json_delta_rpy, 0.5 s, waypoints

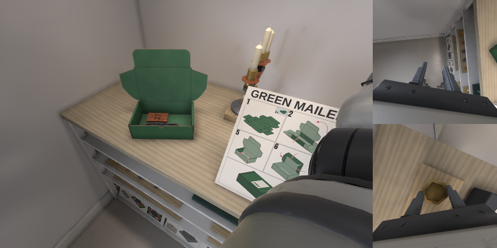R -129 -759 76, -16 -23 -96, -82 57 0, 56. L 434 149 225, 38 0 -93, 0 -100 0, 39. Base. Head -40 42. Camera 104 -54 488, 57 -48 -67, -64 -77 0

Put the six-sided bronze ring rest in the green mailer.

{"right": {"position": {"x": 150.7, "y": 87.3, "z": 107.5}, "rotation": {"roll": 1.2, "pitch": -1.1, "yaw": 3.8}, "grip": 0.42}, "left": {"position": {"x": 0.2, "y": 0.0, "z": -0.1}}, "head": {"pan": 0.1, "tilt": 0.0}}
